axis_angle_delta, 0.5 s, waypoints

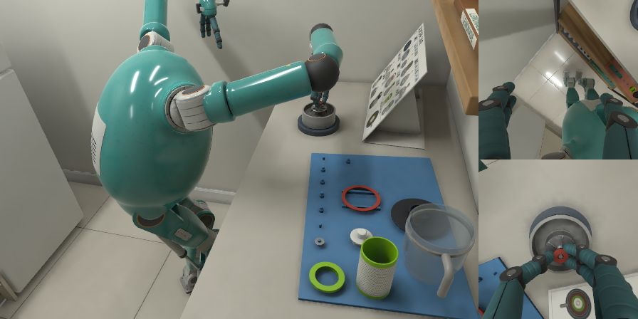R 531 -113 99, -1 -1 -100, 82 57 -1, 13, tips 0 -14 145, 12 16 146, -12 16 147. L 287 236 278, 0 0 -100, 0 -100 0, 126, tips 0 75 145, 12 -74 147, -12 -74 147. Base. Camera -142 -1112 767, 27 75 -60, 91 -40 -9

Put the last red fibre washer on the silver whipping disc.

right position: 0.0 0.0 -0.4; gripper: 0.0; thumb: 0.0 0.4 -0.2; index: 0.0 -0.5 -0.2; middle: 0.0 -0.4 -0.1
left position: 0.0 0.0 0.0
base: 0.0 0.0 0.0
